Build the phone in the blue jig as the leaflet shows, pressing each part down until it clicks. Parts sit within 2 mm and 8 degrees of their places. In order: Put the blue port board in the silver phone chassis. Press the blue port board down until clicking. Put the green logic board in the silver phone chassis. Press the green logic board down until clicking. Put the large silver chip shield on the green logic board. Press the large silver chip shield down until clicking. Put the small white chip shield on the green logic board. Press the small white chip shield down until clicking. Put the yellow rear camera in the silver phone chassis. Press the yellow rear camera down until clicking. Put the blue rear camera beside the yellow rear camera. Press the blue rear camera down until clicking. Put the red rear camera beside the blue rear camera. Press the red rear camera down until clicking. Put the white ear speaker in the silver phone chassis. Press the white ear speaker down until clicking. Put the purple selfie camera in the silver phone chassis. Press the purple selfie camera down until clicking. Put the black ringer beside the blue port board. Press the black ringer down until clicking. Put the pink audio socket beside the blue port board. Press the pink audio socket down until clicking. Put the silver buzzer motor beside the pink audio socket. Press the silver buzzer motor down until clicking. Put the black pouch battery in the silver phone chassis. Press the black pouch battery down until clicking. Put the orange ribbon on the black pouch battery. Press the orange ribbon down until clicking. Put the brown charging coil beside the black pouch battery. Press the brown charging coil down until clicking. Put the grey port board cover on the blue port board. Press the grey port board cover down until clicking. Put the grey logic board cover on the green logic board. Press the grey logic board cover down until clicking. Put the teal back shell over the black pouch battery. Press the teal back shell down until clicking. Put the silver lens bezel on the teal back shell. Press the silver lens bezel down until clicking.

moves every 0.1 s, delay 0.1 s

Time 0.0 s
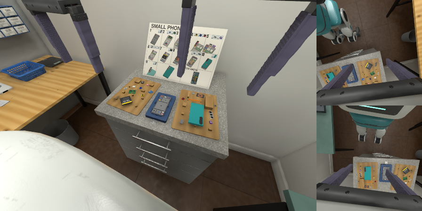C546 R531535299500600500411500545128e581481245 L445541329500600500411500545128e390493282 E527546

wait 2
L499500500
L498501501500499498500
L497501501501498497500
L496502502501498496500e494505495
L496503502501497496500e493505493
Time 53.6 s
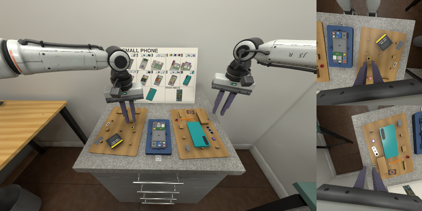C540 R570591343499600500407499536023e610516279 L471595334500600500402500479017e412516290 E500540

L501507493501501500500
L502514488501502500500
L502515491
L501512498
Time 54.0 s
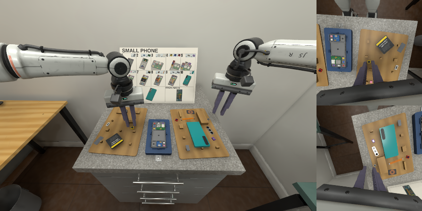C540 R570591343499600500407499536023e610515279 L472599331500600501402500481017e411517290 E500540

L500510500
L500507500
L500504500
hold
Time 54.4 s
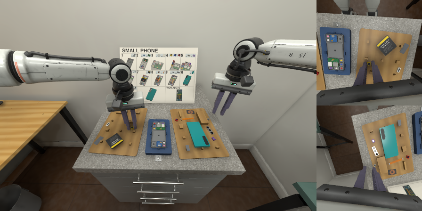C540 R570591343499600500407499536023e610515279 L472603331500600500402500481017e411519290 E500540

L500500500
hold
L500500500500500500493
hold
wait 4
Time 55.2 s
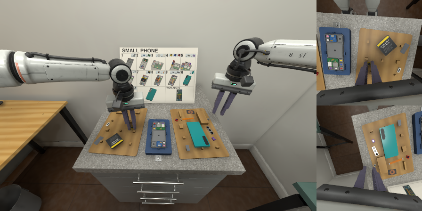C540 R570591343499600500407499536023e610515279 L472603331500600500402500481012e411519290 E500540

hold
L500499500
L500495500
L503483500500501500500
L509473499500503500500
L530477496500508500500e522488505
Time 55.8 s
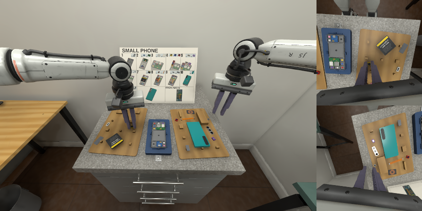C540 R570591343499600500407499536023e610515279 L473599331500600500402500481012e411518290 E500540

L550487493499512500500e539492511
L554498493499512500500e543498512
L545506494500509500500
L526510496500505499500
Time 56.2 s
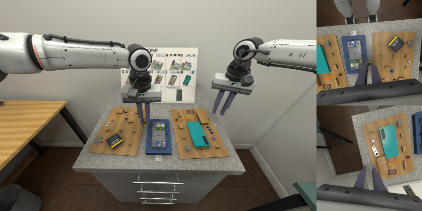C540 R570591343499600500407499536023e610515279 L490593329500600500400500497012e425514294 E500540

L509510499500502499500
L501506500
L500502500
hold
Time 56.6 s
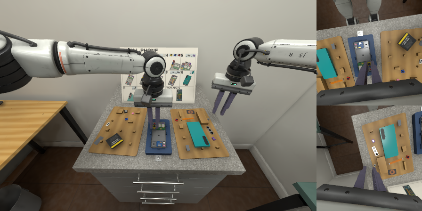C540 R570591343499600500407499536023e610515279 L498597327500600499400500501012e431516296 E500540

hold
L500502501
L500504501501501500500
L499504500
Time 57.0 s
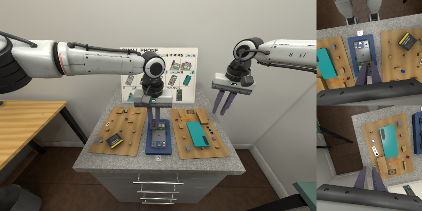C540 R570591343499600500407499536023e610515279 L498597328500600500400500501012e431517296 E500540

L499503500
L500503500
L500503500
L500502500
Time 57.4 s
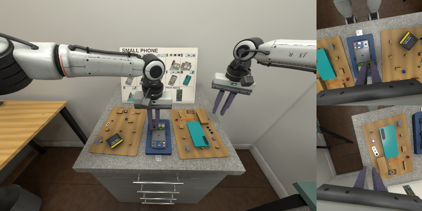C540 R570591343499600500407499536023e610515279 L498599328500600500400500502012e431517296 E500540

hold
hold
L500501500500500500505
hold
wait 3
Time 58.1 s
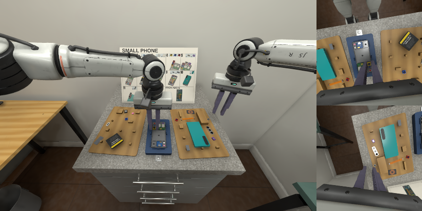C540 R570591343499600500407499536023e610515279 L497599328500600501400500502017e431518296 E500540

hold
L500499500499499501500
L500496500
L504495500
L510497500
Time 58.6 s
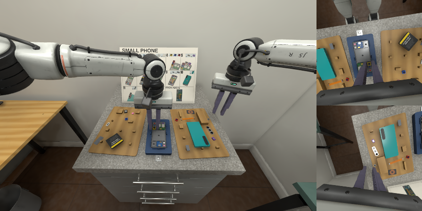C540 R570591343499600500407499536023e610515279 L497598328500600500400500501017e431517296 E500540

L511500499
L506502499
L502505500
L500509501
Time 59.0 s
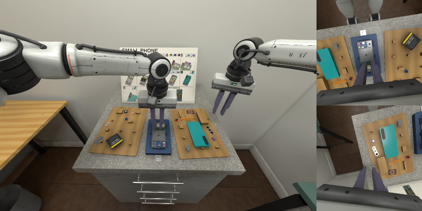C540 R570591343499600500407499536023e610515279 L501598327499600500400499501017e434518296 E500540

L500513500
L500517500
L500518500
hold
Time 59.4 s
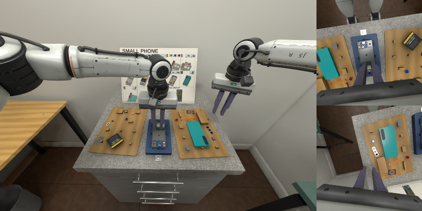C540 R570591343499600501407499536023e610516280 L501599328499600501400499501018e435518297 E500540

L499514500
L499507500
L500501500
L500497500e498496499
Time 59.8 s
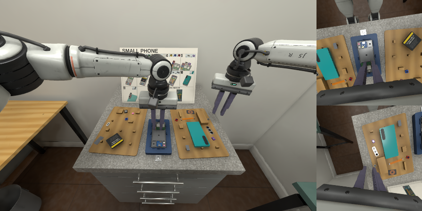C540 R570591343499600500407499536023e610516280 L501598328499600500400499501017e435518297 E500540

L500496500e498496499
Le498497499
hold
hold
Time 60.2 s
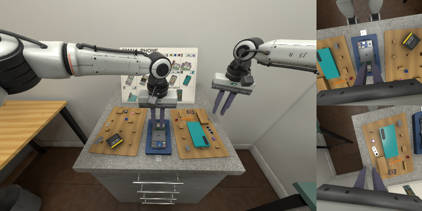C540 R570591343499600500407499536023e610515279 L501597327499600500400499501017e435517296 E500540

L489493507500499500500
L476487514500498500500
L464490520500496500500
L457496523500495500500
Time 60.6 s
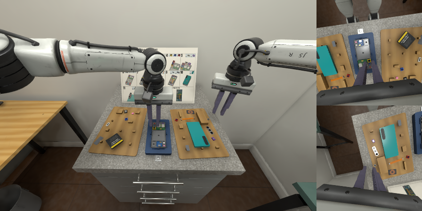C540 R570591343499600500407499536023e610516279 L496594331500600500400500500017e431516295 E500540

L454499525500494500500e474501494
L454500526500494500500e478501494
L457501525500495500500
L461503522500495500500
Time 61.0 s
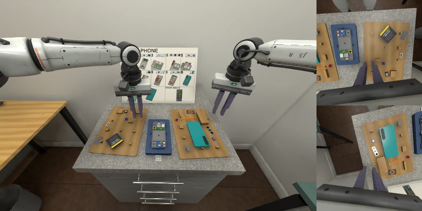C540 R570591343499600500407499536023e610516279 L476593341500600500400500491017e419517293 E500540

L470504516
L481504510501498501500
L491503505
L498501502500500500500
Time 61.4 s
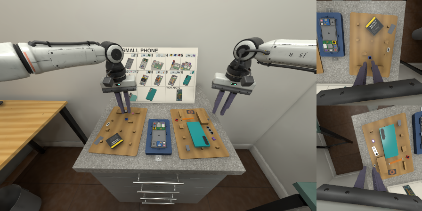C540 R570591343499600500407499536023e610515279 L463595349500600500401500486017e414520292 E500540

hold
L500500500
L500501499
L501507493500501500500
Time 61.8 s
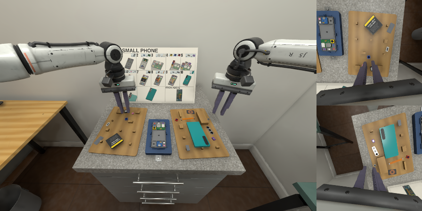C540 R570591343499600500407499536023e610515279 L462595349500600500401500486017e414520292 E500540

L502513487
L501514491500501501500
L500512497e500501500
L501510500
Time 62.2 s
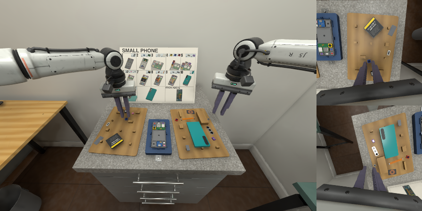C540 R570591343499600500407499536023e610515279 L462599346500600500401500487017e412522291 E500540

L500507500
L500504500
hold
hold
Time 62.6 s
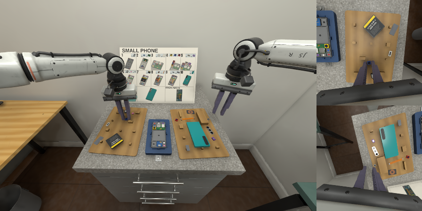C540 R570591343499600500407499536023e610515279 L462603345499600500401499487017e412522292 E500540

L500500500500500500493
hold
hold
hold
hold
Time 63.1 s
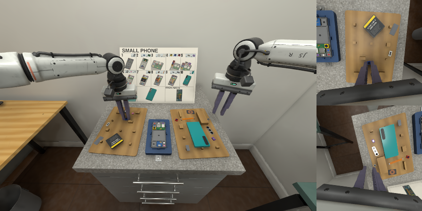C540 R570591343499600500407499536023e610516279 L462603346499600500401499487012e412522292 E500540

L500499500
L500495500
L502483499
L508474497500501500500
L527477490500504500500
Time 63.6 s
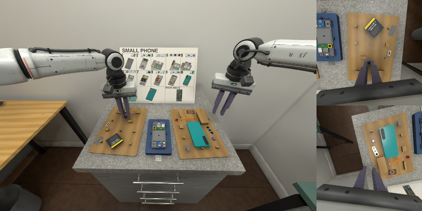C540 R570591343499600500407499536023e610515279 L463598345500600500401500487012e412521291 E500540

L546486483500506500500e523489505
L556494479500506500500e531490507
L557499478500506499500e533495508
L550504481500506499500e531500507
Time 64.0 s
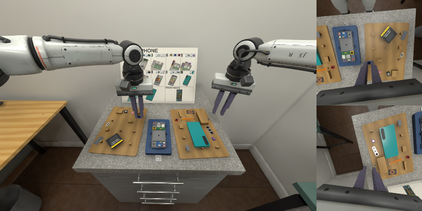C540 R570591343499600500407499536023e610516279 L484592338500600500400500496012e421516293 E500540

L539508485500504499500
L522510492500502499500
L507510498
L500506500
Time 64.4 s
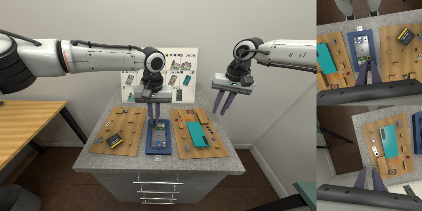C540 R570591343499600500407499536023e610515279 L498596332500600500400500501012e432517296 E500540

L499502500
hold
hold
L500502500
L500504500500501501500
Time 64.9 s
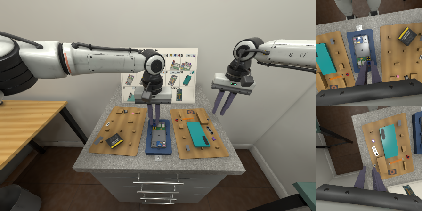C540 R570591343499600500407499536023e610515279 L498597332501600500400501501012e432518296 E500540

L500504500
L500503501
L500503501
L500503500
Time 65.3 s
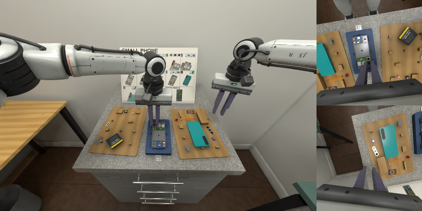C540 R570591343499600500407499536023e610515279 L498598333500600500400500502012e433519296 E500540

hold
hold
L500501500500500500505
hold
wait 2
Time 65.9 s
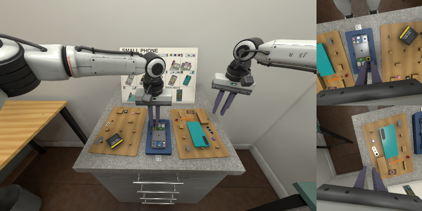C540 R570591343499600500407499536023e610516279 L498599333500600500400500502012e433519297 E500540

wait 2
L501499500
L501496500499499500500
L504495498
L509497496
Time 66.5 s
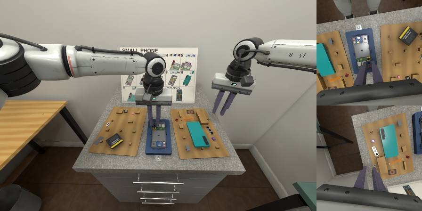C540 R570591343499600500407499536023e610515279 L498598333500600500400500501017e433519296 E500540

L510500496
L506502498
L502505499
L500509500
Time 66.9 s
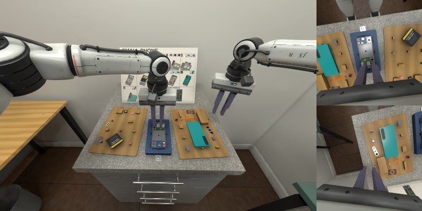C540 R570591343499600500407499536023e610515279 L501598331500600499400500501017e436519297 E500540

L500513500
L499516500
L499518500e500505501
L499519500
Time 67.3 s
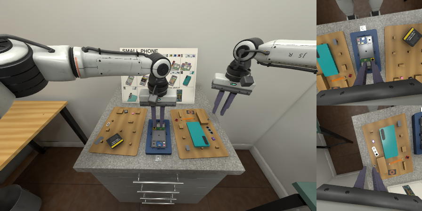C540 R570591343499600501407499536023e610516280 L501599332500600500400500501018e436520298 E500540

L499514500
L499507500
L500501500
L500497500
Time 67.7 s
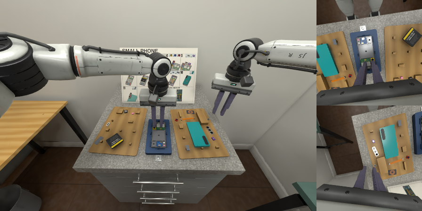C540 R570591343499600500407499536023e610516280 L501598331499600499400499501017e437519297 E500540

L500496500
hold
hold
hold
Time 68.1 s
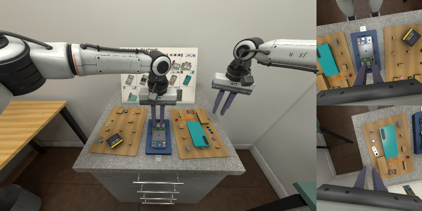C540 R570591343499600500407499536023e610515279 L501597331500600499400500501017e436518297 E500540

R488501500500500500496 L483493501500492500500
R475502501 L465487503500483500500
R465502501 L451489505500474499500e460488489
R459502501 L444494505500466500500e457488485
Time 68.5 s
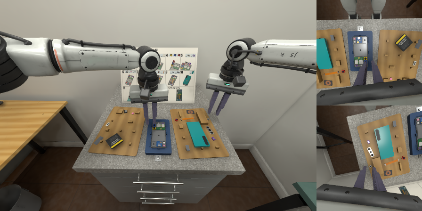C540 R563591343500600500407499536019e608515281 L491594332500600500401500483017e429516295 E500540

R456502501500500500500 L441496505500461500500e457492483
R456501502 L440498506500459500500e459496482
R456501501500500500500 L440498506500459501500e462497480
R456502501 L440498505500460501500e465498479
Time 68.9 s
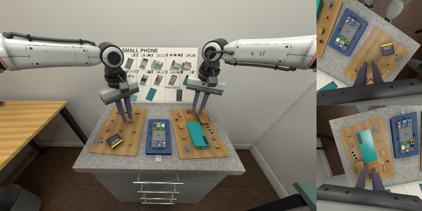C540 R544592344500600500407500536019e596514288 L465592334501600500428501430017e410513288 E500540

R461504501 L442498505500463501500e469499479
R467506501500500500500 L447498505500468500500e474500481
R477507501 L460498504500477500500
R485506501 L473498502500486501500
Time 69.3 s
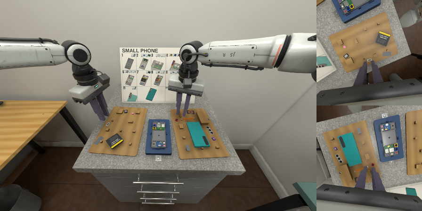C540 R527594344501600500407501536019e583515293 L440591336501600501474501403017e395513278 E500540

R493504500 L487498501500494501500
R498501500
L500500500
hold
R500501500500501500500
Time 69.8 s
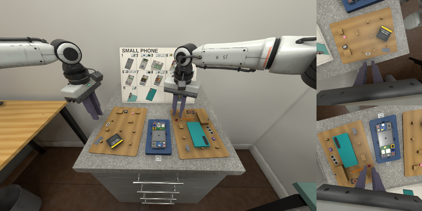C540 R525595344500600500407500536019e580516295 L435591337500600501482501402017e392513276 E500540

R499506495500505500500
R497512491500509500500
R498514493500507500500
R500513498
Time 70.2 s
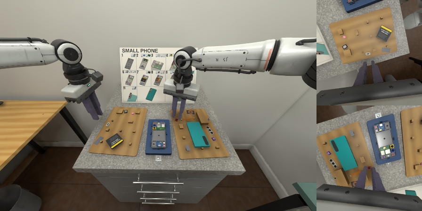C540 R524598342500600500410500543019e580516295 L435591337500600501482501402017e392513276 E500540

R500510500
R500507500
R500504500
hold
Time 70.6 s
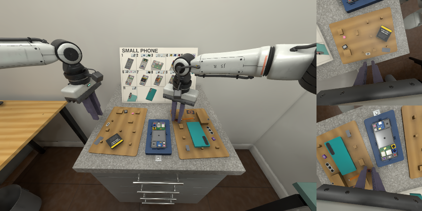C540 R524603342500600500411500545019e580518295 L435591337500600501482501402017e392513276 E500540

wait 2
R500499500500500500492
hold
R500500500
hold
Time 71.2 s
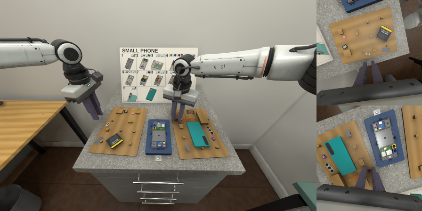C540 R524603342500600500411500545013e580518295 L435591337500600501482501402017e392513276 E500540

R500500500
R500499500
R499492500500499500500
R499481500e499488496
R489477497500494500500
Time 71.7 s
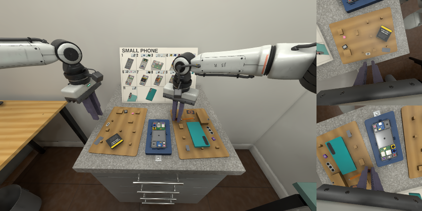C540 R524600341500600500410500544013e580518295 L435591337500600501482501402017e392513276 E500540

R472479491500485500500
R459486487500479500500
R453494485500477500500
R457502486500480500500
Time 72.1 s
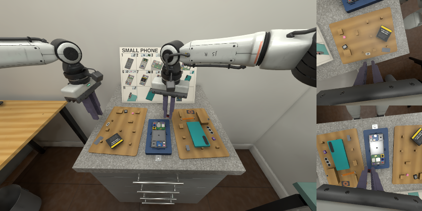C540 R510592337500600500402500521013e573513295 L435591337500600501482501402017e392513276 E500540

R467508490500485500500
R480511494500490500500
R492510498
R499507500
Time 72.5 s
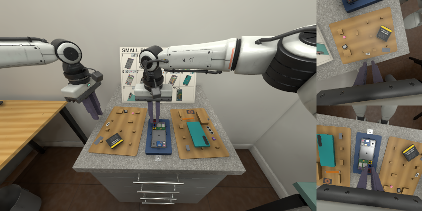C540 R498595333501600500400501501013e562516297 L435591337500600501482501402017e392513276 E500540

R500502500500500501500
R500500500
hold
hold
R501502500
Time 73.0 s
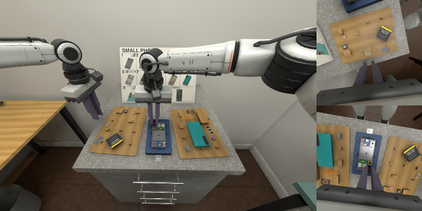C540 R498596333500600500400500501013e562517297 L435591337500600501482501402017e392513276 E500540

R501503500
R501504500500501500500
R501504500
R500504500
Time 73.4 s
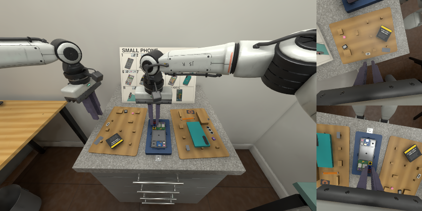C540 R498598333500600500400500502013e563518297 L435591337500600501482501402017e392513276 E500540

R500503500
hold
R500501500
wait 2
R500501500500500499505
hold
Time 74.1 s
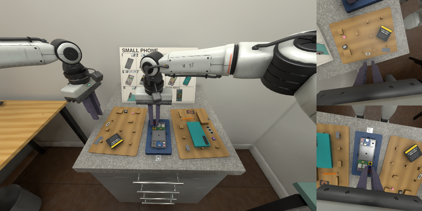C540 R498599333500600500400500502013e563518297 L435591337500600501482501402017e392513276 E500540

hold
hold
hold
hold
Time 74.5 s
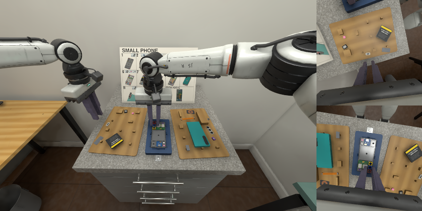C540 R498599333500600500400500502018e562518297 L435591337500600501482501402017e392513276 E500540

R500498500
R500495500
R496495502500499500500
R490498505
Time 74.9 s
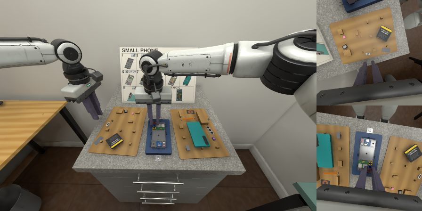C540 R498598334500600500400500501018e562518297 L435591337500600501482501402017e392513276 E500540

R490501505
R494502503
R498505501e496499500
R500509500
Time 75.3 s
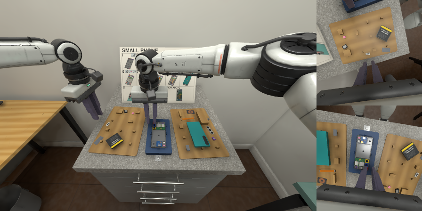C540 R494598335501600500400501501018e558519297 L435591337500600501482501402017e392513276 E500540

R500512500
R501516500
R501518500
hold
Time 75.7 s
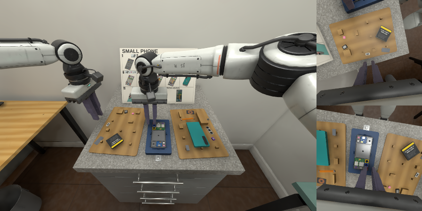C540 R494599336500600501400500501018e557519298 L435591337500600501482501402017e392513276 E500540

R501514500
R501506500 L500501502
R501501500
R500497500
